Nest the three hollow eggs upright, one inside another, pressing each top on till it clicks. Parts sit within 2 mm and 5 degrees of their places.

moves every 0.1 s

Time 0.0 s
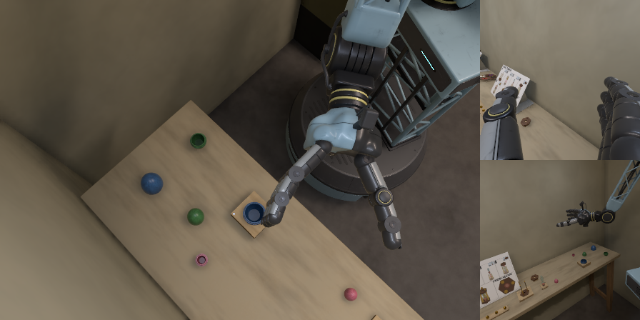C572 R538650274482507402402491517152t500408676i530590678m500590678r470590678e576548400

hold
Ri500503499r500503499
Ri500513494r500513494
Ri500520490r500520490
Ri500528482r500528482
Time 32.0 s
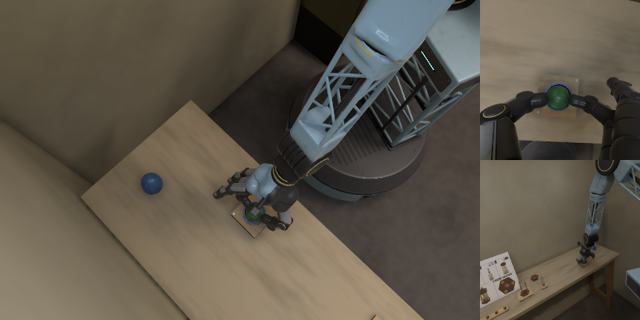C572 R512751298467591474425492566034t500468659i530594676m500525661r470594676e564580345

R500499500t500498500i500502499m500502500r500502499
R500493500t500495500i500504498m500506500r500504498
R500484501t500493503i500517491m500510499r500517491
R497471502500501500500t500491508i500520489m500512504r500520489
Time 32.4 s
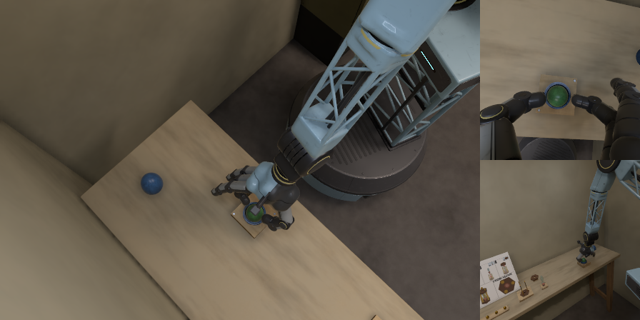C572 R512746298467591474425492566046t500463660i530604671m500532661r470604671e566577346

R493461503500502500500t500491512i500517490m500512510r500517490
R481460506500504500500t500490514i500515489m500510513r500515489
R467465510500505499500t500495508i500510492r500511492
R455477514500506499500t500498502i500508494
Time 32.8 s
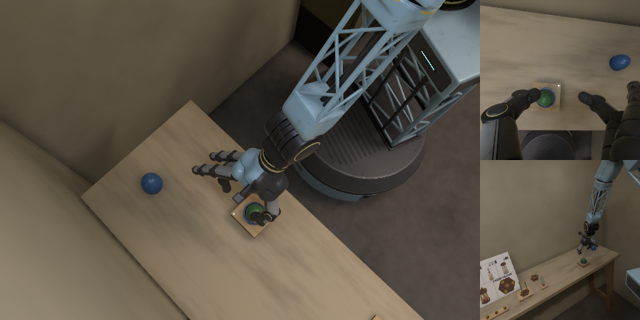C572 R501730301466591476429492570069t500452674i530621659m500544674r470622659e572568354

R449488516500506500500t500502499r500504497
R447496516499507500500t500499499
R447499516499507500500t500503498
R446499517499507500500
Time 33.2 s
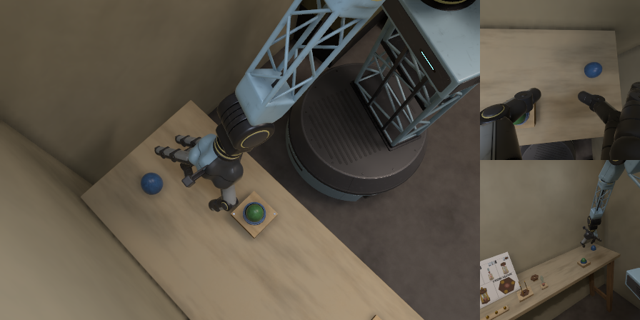C572 R478728308464591479437493577068t500453673i530624657m500544674r470625657e562571358

R447499517499507500500t500502499
R448501517499507500500i500500499
R448505516499507500500t500499500
R452513515499506501500i500501499
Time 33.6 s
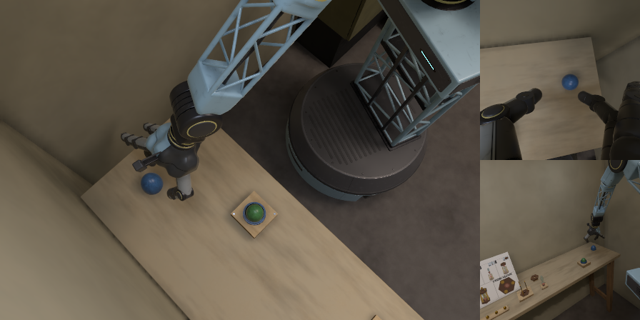C572 R455730315463591481445495583066t500454672i530621661m500544674r470625657e551578360

R459522513499505501500
R471528509500504501500i500503497
R484530505500503500500i500504496
R494525502
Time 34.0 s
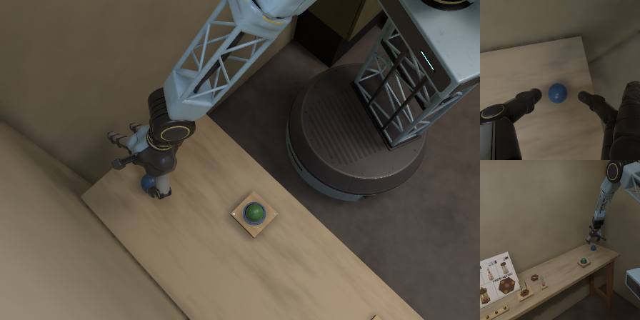C572 R444742318462591483450495586067t500454672i530621660m500544674r470625657e540589359

R498517501i500503497
R500508500
R501503500
R500501500i500503497
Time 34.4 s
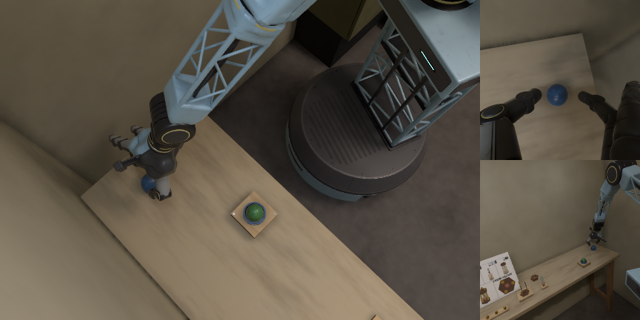C572 R444745318462591483450495586067t500454672i530620661m500544674r470625657e537592358

R500501501
Ri500503497
Ri500503497
Ri500503497
Ri500507494
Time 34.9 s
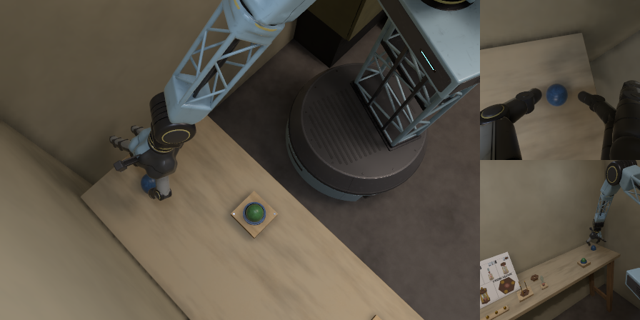C572 R444745318462591483450495586067t500454672i530617663m500544674r470625657e537592358

R500501500t500502497m500498497
R501507500t500505492m500495492
R501513499i500503497
R501519499t500504493m500496493
